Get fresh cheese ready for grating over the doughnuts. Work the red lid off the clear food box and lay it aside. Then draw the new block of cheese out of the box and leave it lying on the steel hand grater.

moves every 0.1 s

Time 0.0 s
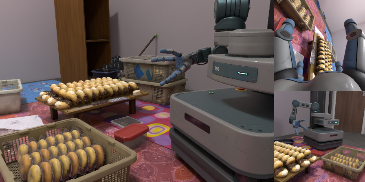C513 R531538536410521463458466584161t500407658i593500658m500593658r407500658e605467544

hold
Ri503500499r497500499
Ri511500495r489500495
Ri518500490r482500490
Ri523500486r477500486
Ri515500490r485500490
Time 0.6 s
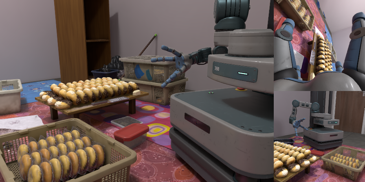C513 R531538536410521463458466584161t500407658i613500647m500593658r387500647e605467544

Ri514500490r486500490
Ri509500492r491500492
hold
Rt500501500m500499500
R498502498500500499500t500512500i501500499m500488500r499500499
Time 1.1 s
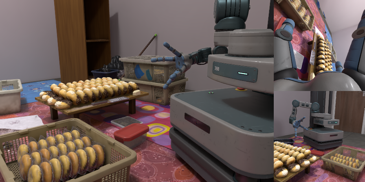C513 R531538536410521463458466584161t500408658i624500638m500592658r376500638e605467544

R495505494501499496500
R490509489502497493500t500511499m500489499
R485513484502496489500t500501500m500501500
R481517479503496486500t500511501i497500502m500484502r503500502
R479520476504496484500t500504500i500500499m500495500r500500499
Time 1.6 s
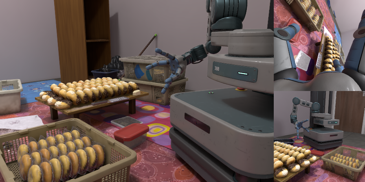C513 R524545528417538459448472580133t500424658i623500639m500576659r377500639e595460544

R478521475505496483500t500513501i498500502m500480502r502500502
R479521475505495483500t500498499i502500499m500503498r498500499
R479521474506495483500
R479521475507496483500
R478520474507496483500m500504499
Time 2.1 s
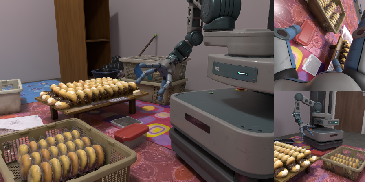C513 R513557514436565458434483574133t500424657i624500638m500576657r376500638e571450539

R478520474507497483500
R478521472508497484500
R478523472508497484500
R477525470509497484500
R475527468509497485500
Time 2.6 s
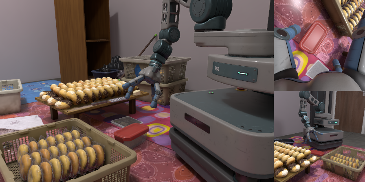C513 R501571499461586466427494568133t500424657i624500638m500576657r376500638e540445525

R476528469508497487500
R479527472507498489500
R484523478505498492500
R488516484503499495500
R493509491
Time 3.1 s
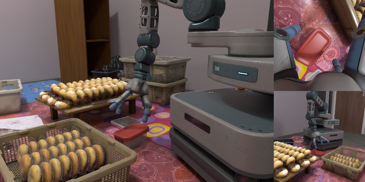C513 R492583488476593472424500565133t500424657i624500638m500576657r376500638e515451509

R497503497501500499500
hold
R500500500
Rt500502500m500499500
R500504501t500512500m500488500
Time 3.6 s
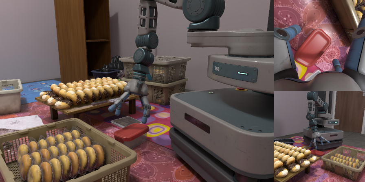C513 R492583488477593473424500565132t500425657i624500638m500576657r376500638e514451508

R501510504501499499500t500512500
R502519508503499498500t500512500m500488500
R502528511504499498500t500504500
R502533512504499497500t500516499i497500502m500476498r503500502
R502532510503499497500t500506500i499500500m500492500r501500500
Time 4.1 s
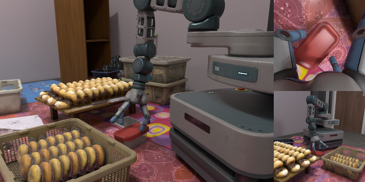C513 R493597493481596477423500564090t500445657i623500639m500554657r377500639e511461509

R502530507502499498500t500517498i497500503m500475496r503500503
R501528504t500494500i502500498m500508500r498500498
R506531500t500493501m500510502
R507535499t500493501m500512504
R501519498t500497501m500505503r499500499
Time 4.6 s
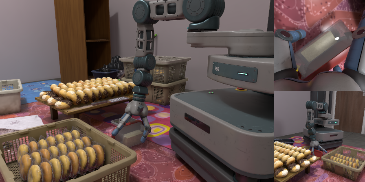C513 R493610494482596479422499563103t500440658i624500638m500562657r376500638e511475510

R499505500500500499500t500500499m500500501
Rt500501500m500497500
hold
Rt500501500m500500499
R501498499501502499500t500512500m500489500
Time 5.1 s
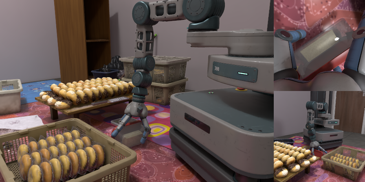C513 R493610494482596479423500563101t500441658i624500638m500560658r375500638e510476510

R501494498502504498500m500488500
R500490496503506497500t500512500m500488500
R499487494503508497500t500512500m500488500
R500487493504509496500t500512500m500488500
R500487493504509496500t500505500m500488500
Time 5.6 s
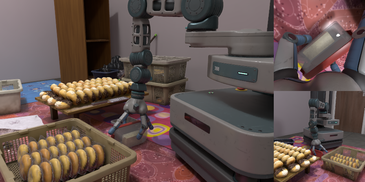C513 R493604492486598487432500573064t500460658i624500638m500543658r375500638e506469504

R499487494504508496500t500499500m500498500
R499488496503507497500t500504498i499500501m500495498r501500501
R500492496502505498500t500509497i496500503m500492497r504500503
R502496497t500512497i493500506m500484495r507500506
R503496496i493500506m500483494r507500506
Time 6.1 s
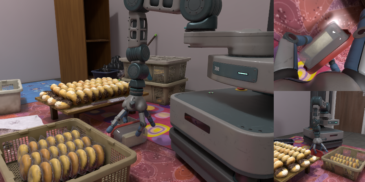C513 R494600489489599492439500579060t500462657i620500642m500541658r380500642e502464497

R503494496i493500505m500482494r507500505
R503493495t500510497i493500505r507500505
R504493495i493500505r507500505
R505494495i493500505r507500505
R504495495501500501500i493500505r507500505
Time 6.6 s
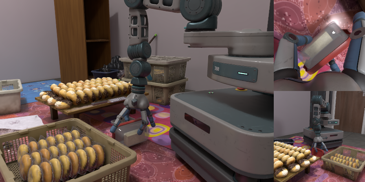C513 R496597487489599492439500579060t500462657i609500649m500541657r390500649e502461496

R504496494502500502500i493500504r507500504
R505497494503500502500i493500504r507500504
R505498494504500503500r506500503
R505498494505500504500i494500503r506500503
R505499494505500504500r505500503
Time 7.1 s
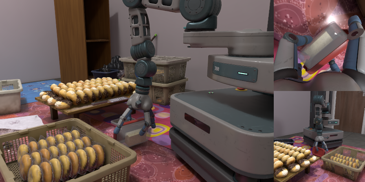C513 R498596484483599499439490579060t500462657i601500654m500541657r400500654e501461494

R505500495505500503500r504500502
R503500496503500502500i497500501
R502499497
hold
hold
hold
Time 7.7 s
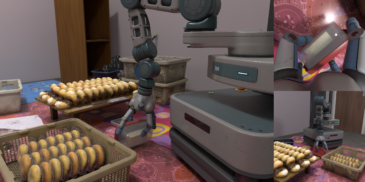C513 R499596482481598502439486578060t500462657i597500656m500541657r403500656e499462492

hold
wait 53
R499499501
R497500502502500502500
R494501505504501503500
R490502508507502505500
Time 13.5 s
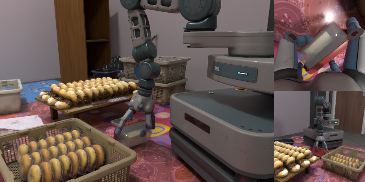C513 R498597483479598505440483578060t500462657i597500656m500541657r403500656e499463491

R486502511510503507500
R484503512512504507500
R482503514513505508500
R481503514513504509500e486516472
R482504514513504509500e488518472
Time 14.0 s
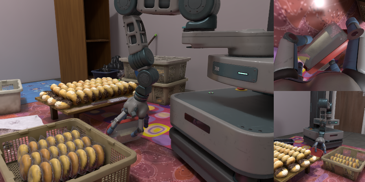C513 R489598491467591527449459576060t500462657i597500656m500541657r403500656e493470481

R485505511511503507500
R490505507509502505500
R495507504507501504500
R499507501505501503500
R501505500503500502500
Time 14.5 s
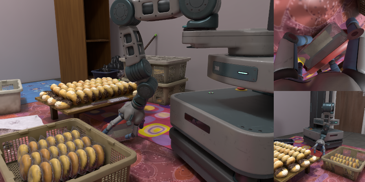C513 R484602495461582541456444571060t500462657i597500656m500541657r403500656e491479472

Rm500484495
R500501500t500509498
Rm500483495
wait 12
R500502500t500504499m500492498
R501503500t500499500m500501500
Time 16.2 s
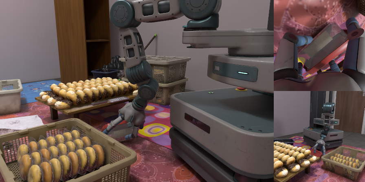C513 R484602495460582542457443570060t500462657i597500656m500541657r403500656e491480471

R501506499t500497500m500502500
R501508499t500495500m500504500
R501508498t500487500i509500495m500509500r491500495
R502508497t500477500i518500490m500520499r484500491
R502506497t500474500m500526498r479500487
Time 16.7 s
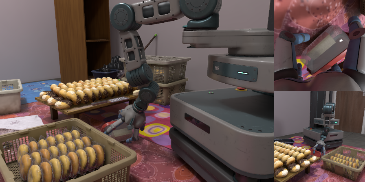C513 R485605495459581542457443570091t500448657i604500652m500558658r396500652e491483470

R502504497t500482500i514500491m500523498r484500489
R502501496i512500491m500511499r488500491
R503500495t500493500i509500492m500499501r493500494
R503499495t500492500m500493501
R503499495t500492500i503500497
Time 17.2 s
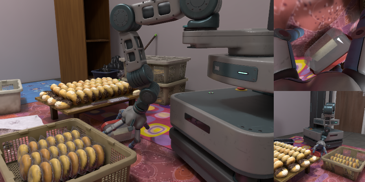C513 R485605493460582542457443570123t500433658i622500640m500575657r377500640e491484469

R503499495t500493500m500495501
R503499495t500494499m500496500r499500499
Ri501500499m500496501
R502500498t500496499
Rm500499500
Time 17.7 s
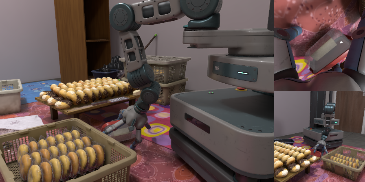C513 R486604491460582541457443570123t500428657i624500638m500570658r376500639e491483467

Rt500498500
Rt500499500m500501500
hold
R501500499t500500499m500501500
R502499497t500501500
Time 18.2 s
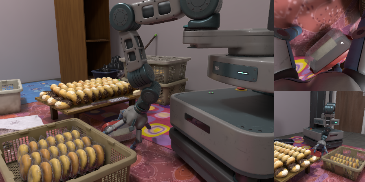C513 R487604491460582541457443570124t500428657i624500638m500570658r376500639e491483467

R503499496
R504498495t500502501
R505499494m500499500
R504499494
R505499495
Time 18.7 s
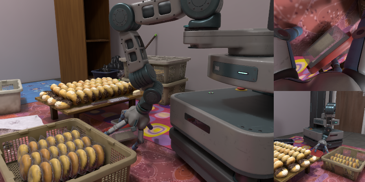C513 R489604488460582541457443570122t500430658i624500638m500570658r376500638e490484464

R505499496
R503500497
hold
hold
hold
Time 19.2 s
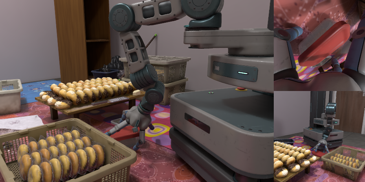C513 R490604487460582541457443570121t500430658i624500638m500570658r376500638e490484463

R499500502498501499500
R498500503496501498500
R496500505493501497500
R495500507489501497500
R494501508486502496500
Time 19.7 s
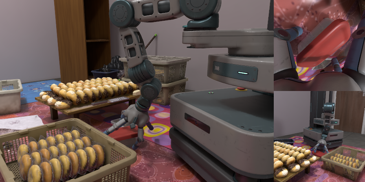C513 R489604489464587534456452576121t500430658i624500638m500570658r376500638e491479472

R493501508485502495500
R493503506484501495500
R495504505483500495500
R496506503483500496500
R496508502483500497500
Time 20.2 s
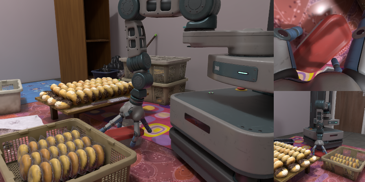C513 R486606491472596509455479587121t500430658i624500638m500570658r376500638e498472492

R498509501485499497500
R499508501487499497500
R499506500490499498500
R499504500493500499500
R499501500496500500500
